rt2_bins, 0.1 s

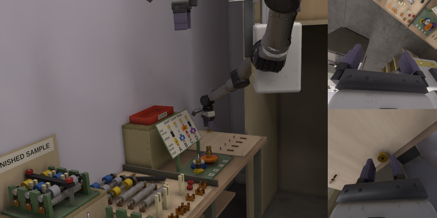R 345 -724 45, 0 1 -100, 57 -82 -1, 40. L 327 461 729, 0 0 -100, 0 -100 0, 94. Base. Camera 173 1678 756, 18 -95 -23, -98 -17 -7

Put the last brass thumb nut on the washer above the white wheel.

0 128 128 128 128 128 128 146 128 128 128 128 128 128 0 128 128 128
